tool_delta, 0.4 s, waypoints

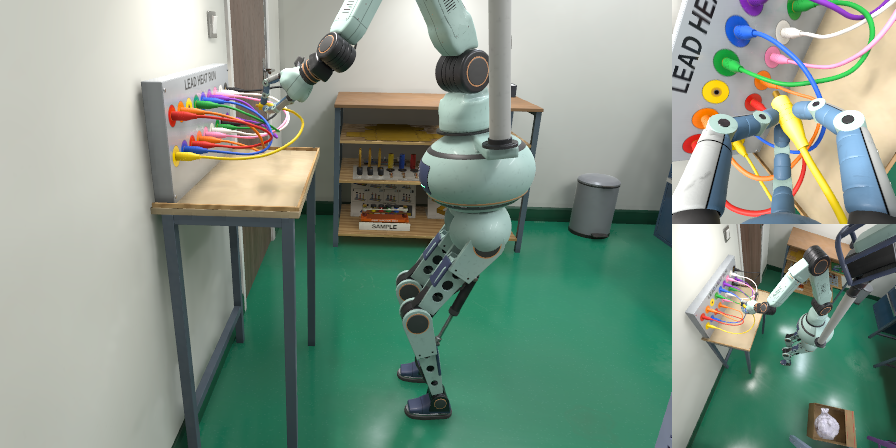R -182 204 1414, -73 57 37, 59 80 -8, 15, tips 0 -14 144, 21 7 145, -10 3 144. Base. Camera 1245, 1 36 93, 100 -1 0

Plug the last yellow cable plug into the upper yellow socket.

R440434578509462462486t501516491i467484477m529493479 B500500500
